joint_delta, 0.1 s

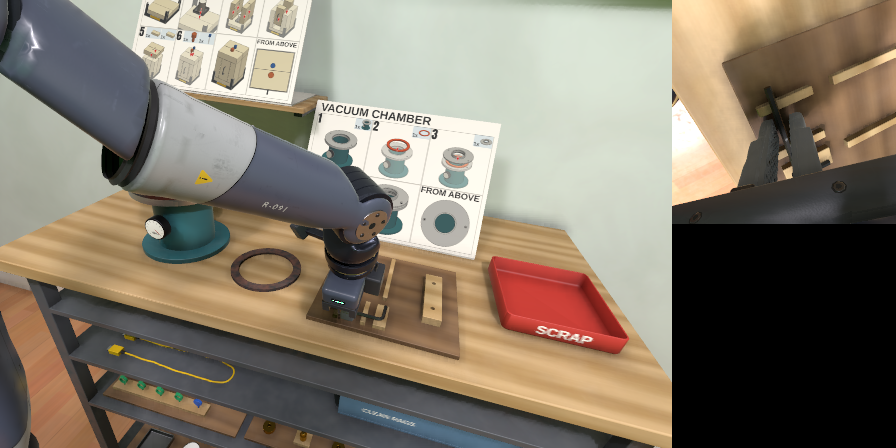R joints 50 19 97 14 49 -132, 371 -310 26, 30 -8 -95, 91 -27 31, 13. Torso joints 326. Base. Camera -45 -267 405, 88 -2 -48, 2 -100 8

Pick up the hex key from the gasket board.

R500502501501497499500 B500500500
